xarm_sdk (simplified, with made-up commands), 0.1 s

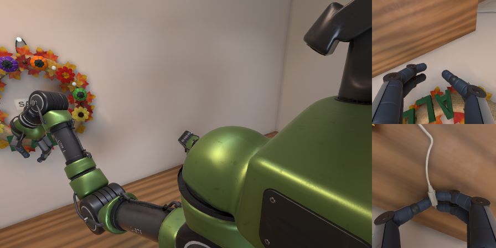R 805 -204 0, 3 -3 -100, -54 84 -4, 8, tips 0 -14 129, 12 12 130, -12 11 131. L 735 509 332, 36 11 -93, 41 87 26, 30, tips 0 24 146, 12 -23 147, -12 -23 147. Base. Camera -68 386 630, 80 -51 -31, -54 -84 -3
right.set_servo_cartesian([805.5, -204.1, -0.4, -177.5, 0.6, -147.0])
right.set_gripper_position(54)
right.move_thumb(0.0, -13.5, 128.9)
right.move_index(11.5, 11.8, 130.3)
right.move_middle(-11.5, 11.3, 130.5)
left.set_servo_cartesian([734.6, 508.7, 331.7, 164.3, 15.6, 150.4])
left.set_gripper_position(201)
left.move_thumb(0.0, 24.2, 145.8)
left.move_index(11.5, -22.8, 146.9)
left.move_middle(-11.5, -22.8, 146.5)
base.move(0.0, 0.0, 0.0)

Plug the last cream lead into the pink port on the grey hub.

right.set_servo_cartesian([804.3, -203.5, -6.0, -177.8, 0.4, -147.0])
right.set_gripper_position(43)
right.move_thumb(0.0, -11.5, 127.8)
right.move_index(11.5, 10.8, 129.3)
right.move_middle(-11.5, 10.3, 129.5)
left.set_servo_cartesian([735.2, 508.5, 331.5, 164.3, 15.6, 150.4])
left.set_gripper_position(204)
left.move_index(11.5, -22.7, 146.9)
left.move_middle(-11.5, -22.9, 146.4)
base.move(-0.1, 0.1, 0.0)
